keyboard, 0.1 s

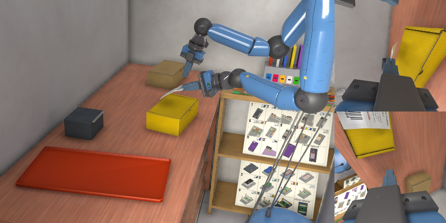R 106 563 1598, -26 96 10, -89 -28 37, 0. L 100 564 1437, -87 34 36, 31 94 -14, 0. Base. Camera 725, 2 43 90, 100 -4 0

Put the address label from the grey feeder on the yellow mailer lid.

L> x1 B 0 1 0.0
